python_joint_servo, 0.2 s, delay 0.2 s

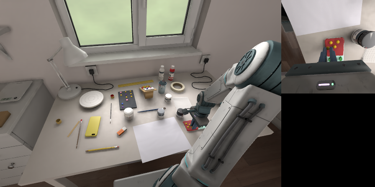R joints 62 24 24 128 -18 31 67, 350 -250 783, 0 0 -100, 100 -1 0, 10. Torso joints 403. Base. Head -11 42. Camera 5 133 1421, 72 -14 -67, -20 -98 0
arm.servo_j([1.082, 0.415, 0.425, 2.239, -0.320, 0.547, 1.165])
arm.gripper.move(0.010)
torso.move(0.403)
base.move(0.000, 0.000, 0.000)
head.move(-0.197, 0.740)

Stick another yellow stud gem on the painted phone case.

arm.servo_j([1.081, 0.415, 0.424, 2.238, -0.321, 0.546, 1.166])
arm.gripper.move(0.005)
